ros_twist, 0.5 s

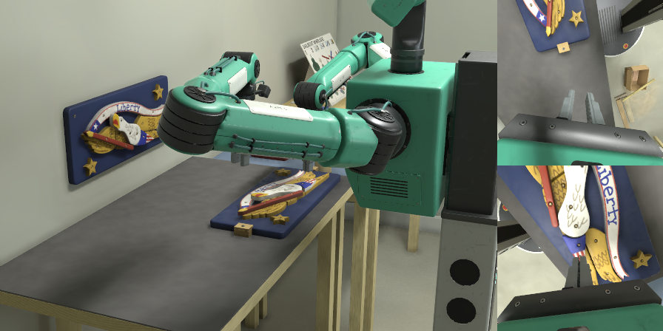R 357 -231 87, 0 0 -100, 93 -38 0, 1. L 378 197 231, 0 0 -100, -90 43 0, 21. Base. Camera -251 1619 715, 37 -88 -31, -92 -39 0

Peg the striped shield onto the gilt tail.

right_twist: {linear: {x: 0.151, y: 0.058, z: 0.163}, angular: {x: 0.00, y: 0.00, z: -0.55}}
right_gripper: {position: 0.093}
left_twist: {linear: {x: 0.000, y: 0.000, z: 0.000}, angular: {x: 0.00, y: 0.00, z: 0.00}}
left_gripper: {position: 0.021}
cmd_vel: {linear: {x: 0.000, y: 0.000}, angular: {z: 0.000}}
